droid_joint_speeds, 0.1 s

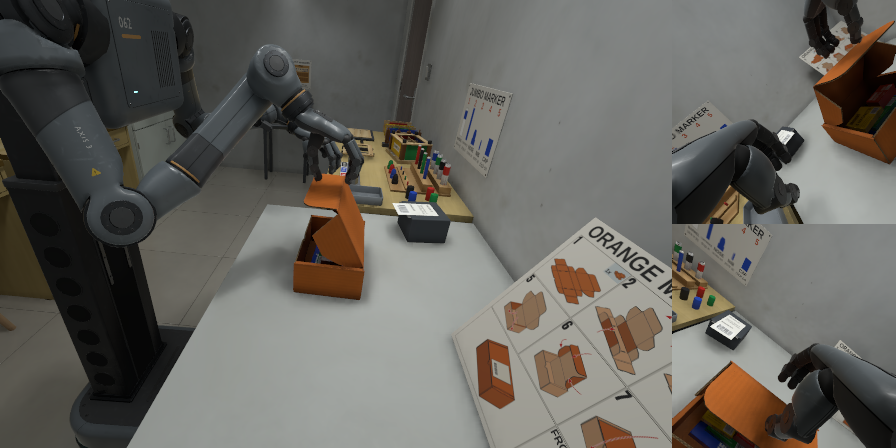R joints 17 13 -35 125 -10 -99 40, 515 -83 1028, 11 -2 -99, 99 -4 11, 47, tips 17 15 124, 26 78 125, 6 79 125, -15 79 121. L joints -12 32 -22 135 10 -54 17, 487 166 953, 31 -10 -95, -89 34 -32, 29, tips 17 -24 124, 26 -70 125, 6 -69 125, -13 -41 67. Torso joints 716. Base. Camera 518 -720 1249, 2 88 -47, 100 2 8

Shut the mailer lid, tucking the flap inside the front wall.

[-0.08, -0.01, -0.01, -0.06, -0.06, 0.08, 0.08, 0.51, 0.000, 0.000, 0.000, 0.000, 0.000, 0.000, 0.000, 0.000, 0.000, 0.000, 0.000, 0.000, 0.00, 0.00, -0.01, 0.00, -0.01, -0.01, 0.00, 0.70, 0.000, 0.000, 0.000, 0.000, 0.000, 0.000, 0.000, 0.000, 0.000, 0.000, 0.000, 0.000, -0.001, 0.000, 0.000, 0.00]
